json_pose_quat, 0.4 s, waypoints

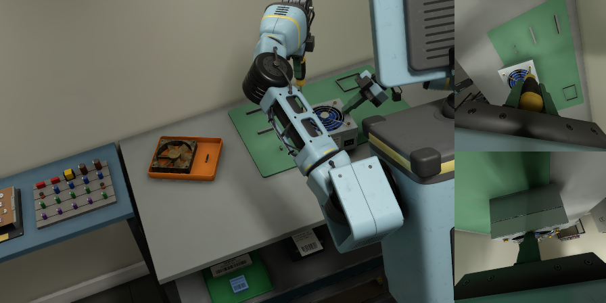R 553 22 113, 2 81 -59, -100 2 0, 0. L 614 152 265, 0 0 -100, 85 -53 0, 31. Base. Camera -572 575 1235, 69 -10 -71, -26 -96 -13
{"right": {"position": [0.553, 0.022, 0.113], "rotation": [0.323, -0.623, 0.639, 0.316], "gripper": 0.000}, "left": {"position": [0.614, 0.152, 0.265], "rotation": [0.002, 0.874, 0.486, -0.001], "gripper": 0.031}, "base": [0.000, 0.000, 0.000]}

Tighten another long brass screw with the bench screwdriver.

{"right": {"position": [0.553, 0.021, 0.105], "rotation": [0.316, -0.624, 0.643, 0.312]}, "left": {"position": [0.617, 0.148, 0.262], "rotation": [0.002, 1.000, 0.026, 0.000], "gripper": 0.000}}
